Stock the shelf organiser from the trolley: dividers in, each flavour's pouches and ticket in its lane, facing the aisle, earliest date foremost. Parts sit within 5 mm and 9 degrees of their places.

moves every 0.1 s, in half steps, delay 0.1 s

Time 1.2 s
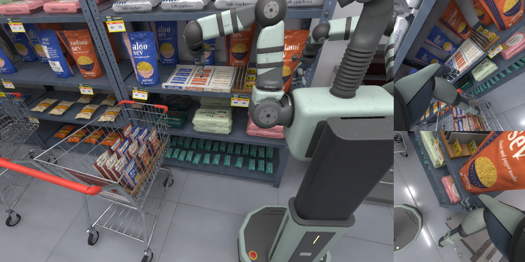C542 R618645479503585447494553585081t513490603i518589604m503590605r489590602e670566447 L497604466501600500494500400081t513510603i518411604m503411605r489410602e550540418

R547576422465510498500e545550523
R547576419466514497500
R546574418469518497500
R545574416471520496500
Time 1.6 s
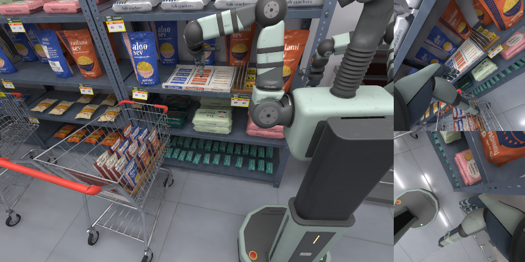C542 R628661462498569427503573569081t513490603i518589604m503590605r489590602e680577451 L497604466501600500494500400081t513510603i518411604m503411605r489410602e550540418

R543574417472522495500
R542574419474524493500
R542576416477526491500
R541576414481526490500e540566501
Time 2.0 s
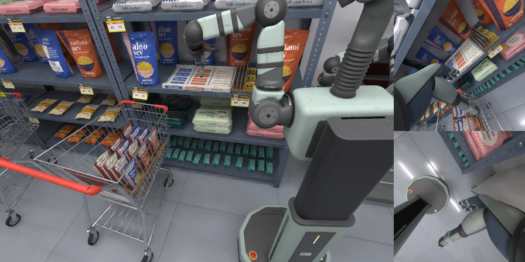C542 R636677444487554417518584551081t513490603i518589604m503590605r489590602e689589452 L497604466501600500494500400081t513510603i518411604m503411605r489410602e550540418

R541576414484526487500e536568499
R542576416486526483500e527566498
R541574417490524482500
R541574417495522481500
